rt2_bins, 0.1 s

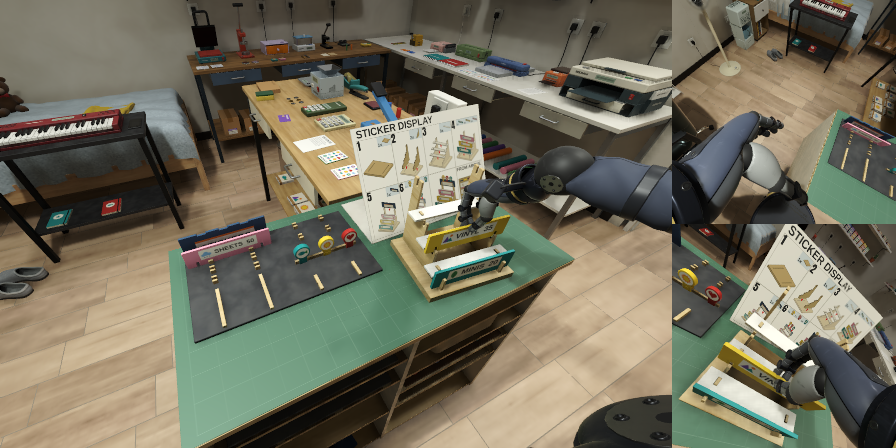R 487 -467 147, 3 -1 -100, 100 -1 3, 1, tips 15 37 124, 24 54 125, 6 54 125, -10 42 56, -22 42 51. L 376 333 361, 24 -58 -78, -59 -72 36, 96, tips 15 12 123, 21 -106 124, 4 -106 125, -13 -107 122, -28 -104 102. Base. Head -20 41. Camera 129 -29 572, 71 -25 -66, -34 -94 0

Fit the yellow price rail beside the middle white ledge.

0 128 128 125 128 128 128 255 128 128 128 128 128 128 128 128 128 128 128 128 128 128 128 128 128 128 128 128 128 0 128 128 128 128 128 128 128 128 128 128 128 128 128 128 128 128 128 128 128 128
